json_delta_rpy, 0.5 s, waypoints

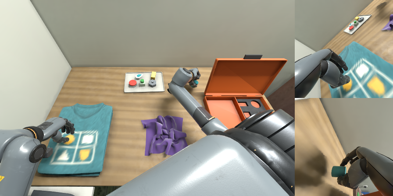R 457 -552 62, -31 -53 -79, 75 -65 14, 14, tips 16 24 123, 25 65 125, 6 44 68, -13 40 60. L 437 165 127, -2 1 -100, -81 58 2, 14, tips 17 -31 124, 25 -62 125, 6 -62 125, -14 -63 121. Base. Camera 114 -34 655, 52 -28 -81, -47 -88 0

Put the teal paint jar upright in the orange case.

{"right": {"position": {"x": 7.5, "y": 40.3, "z": 4.4}, "rotation": {"roll": 18.0, "pitch": -11.1, "yaw": -2.1}, "grip": 0.00, "thumb": {"thumb_x": 2.8, "thumb_y": 14.6, "thumb_z": -3.1}, "index": {"index_x": -1.0, "index_y": -14.9, "index_z": -4.9}, "middle": {"middle_x": 0.0, "middle_y": 0.5, "middle_z": -4.0}, "ring": {"ring_x": 0.0, "ring_y": 1.0, "ring_z": -2.5}}, "left": {"position": {"x": 0.3, "y": -0.1, "z": -0.3}, "thumb": {"thumb_x": 0.1, "thumb_y": 0.3, "thumb_z": 0.1}, "index": {"index_x": 0.0, "index_y": -0.1, "index_z": -0.2}, "middle": {"middle_x": 0.0, "middle_y": 0.7, "middle_z": -0.5}, "ring": {"ring_x": -0.4, "ring_y": 0.0, "ring_z": 0.0}}, "base": {"forward": 0.7, "left": 0.0, "turn_left": 0.0}}
